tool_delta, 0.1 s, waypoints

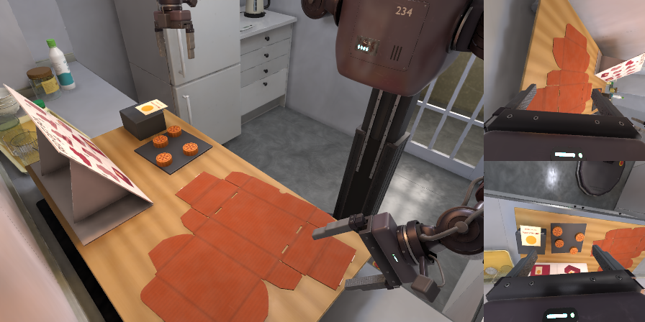R -207 349 954, 2 97 -22, 84 -13 -52, 110. L 169 497 318, -74 64 21, -54 -75 40, 110. Camera 711, 0 64 77, 100 1 0

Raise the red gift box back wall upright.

R508487519493490484500 L500500500500499502500
